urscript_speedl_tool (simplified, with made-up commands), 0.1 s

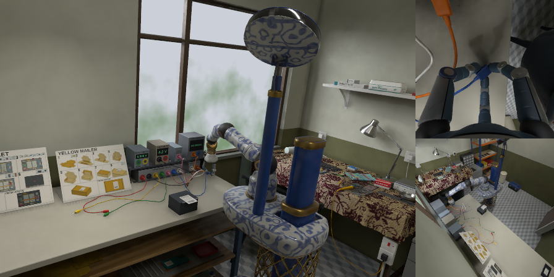R 88 786 2017, 5 100 7, 100 -5 1, 22, tips 0 -19 146, 16 9 146, -17 10 146. Base. Camera 818, 2 26 97, 100 -9 0

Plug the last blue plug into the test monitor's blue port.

speedl(in_tool([-0.043, 0.012, -0.002, 0.10, -0.02, -0.60]), a=5)
rq_move(221)
set_thumb([0.000, -0.011, 0.000])
set_index([0.000, 0.000, 0.000])
set_middle([-0.002, 0.012, 0.009])
set_base([0.000, 0.000, 0.00])
